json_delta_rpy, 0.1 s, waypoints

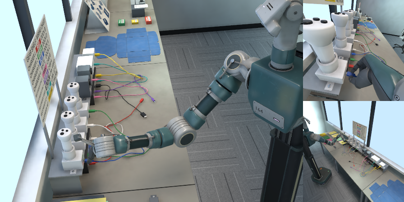R 620 -429 140, 36 -31 -88, -65 -76 0, 2, tips 14 35 124, 16 57 125, 6 45 63, -10 43 56, -22 42 51. Base. Camera 995 636 1168, -45 -69 -57, -82 57 -5

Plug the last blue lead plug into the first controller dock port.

{"arm": {"position": {"x": 3.5, "y": -2.0, "z": 0.2}, "rotation": {"roll": -0.1, "pitch": -0.1, "yaw": 0.1}, "grip": 0.00, "thumb": {"thumb_x": 5.6, "thumb_y": 26.7, "thumb_z": -10.9}, "index": {"index_x": 5.9, "index_y": -27.8, "index_z": -13.9}, "middle": {"middle_x": -0.1, "middle_y": 0.0, "middle_z": -0.1}, "ring": {"ring_x": -0.5, "ring_y": -0.4, "ring_z": -0.3}, "little": {"little_x": 0.5, "little_y": -0.4, "little_z": 0.3}}, "base": {"forward": 0.5, "left": -0.3, "turn_left": 0.0}}
